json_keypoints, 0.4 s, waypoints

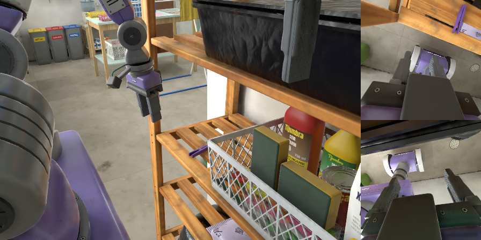R 315 -291 1222, 0 0 -100, 0 -100 0, 94. L 355 282 961, 13 2 -99, 18 -98 0, 40. Camera 81 -453 1313, 40 81 -43, 89 -46 -4
{"right": {"points": [315.2, -291.0, 1342.3, 315.3, -234.1, 1222.3, 315.3, -348.1, 1222.3]}, "left": {"points": [338.7, 279.2, 1080.0, 359.9, 252.3, 961.1, 349.1, 311.3, 961.0]}}

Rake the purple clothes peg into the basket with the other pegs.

{"right": {"points": [315.3, -291.6, 1342.0, 315.2, -234.5, 1222.0, 315.2, -348.5, 1222.0]}, "left": {"points": [362.7, 249.1, 1032.5, 407.0, 229.1, 918.7, 392.9, 287.5, 918.8]}}
